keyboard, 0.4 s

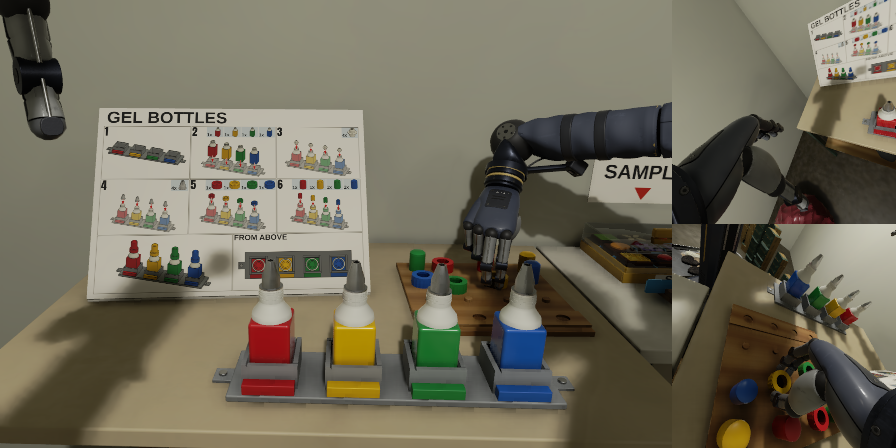R 260 327 756, 0 100 0, -46 0 -89, 29, tips 15 25 124, 24 68 126, 6 68 125, -10 40 60, -21 39 54. L -179 28 284, 0 100 0, 75 0 -66, 96, tips 15 12 123, 21 -106 124, 4 -106 125, -13 -107 122, -28 -104 102. Base. Camera 351, 1 31 95, 100 -2 0

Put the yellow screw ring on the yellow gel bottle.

R> a10 r23 s11 q2 x15 ring 0 1 -2 little 0 1 -2
